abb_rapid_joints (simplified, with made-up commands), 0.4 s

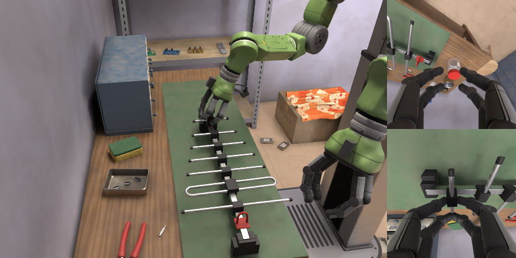R joints -28 -5 14 94 141 95 87, 499 -27 94, 43 3 -90, -4 100 1, 13, tips 18 -13 145, 18 16 145, -18 5 145, -18 -3 145. L joints 50 -30 47 102 149 118 32, 359 465 209, 37 20 -91, -48 88 0, 30, tips 19 23 147, 18 -23 146, -18 -22 146, -18 22 146. Torso joints 788. Base. Camera 660 844 683, -11 -80 -58, -99 14 -1
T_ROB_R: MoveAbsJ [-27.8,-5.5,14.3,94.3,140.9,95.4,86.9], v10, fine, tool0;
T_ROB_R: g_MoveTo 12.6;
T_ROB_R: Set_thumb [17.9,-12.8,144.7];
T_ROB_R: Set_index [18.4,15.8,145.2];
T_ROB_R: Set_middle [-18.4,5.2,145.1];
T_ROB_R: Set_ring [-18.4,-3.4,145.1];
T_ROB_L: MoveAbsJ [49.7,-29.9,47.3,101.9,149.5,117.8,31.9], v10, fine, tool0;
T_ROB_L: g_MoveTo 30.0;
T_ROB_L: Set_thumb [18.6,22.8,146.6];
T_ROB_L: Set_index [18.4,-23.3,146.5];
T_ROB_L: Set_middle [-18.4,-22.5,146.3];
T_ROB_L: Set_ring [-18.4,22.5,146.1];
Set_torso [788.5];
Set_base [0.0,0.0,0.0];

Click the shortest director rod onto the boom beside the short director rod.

T_ROB_R: MoveAbsJ [-27.5,-3.9,11.8,91.0,143.0,90.1,89.6], v50, fine, tool0;
T_ROB_R: g_MoveTo 0.0;
T_ROB_R: Set_thumb [18.1,22.3,121.6];
T_ROB_R: Set_index [19.4,-34.2,105.2];
T_ROB_R: Set_middle [-18.4,-41.7,99.9];
T_ROB_R: Set_ring [-18.4,42.9,98.9];
T_ROB_L: MoveAbsJ [49.5,-29.6,47.3,101.6,149.3,117.7,32.1], v10, fine, tool0;
T_ROB_L: g_MoveTo 30.3;
T_ROB_L: Set_index [18.4,-23.0,146.4];
T_ROB_L: Set_middle [-18.4,-22.6,146.2];
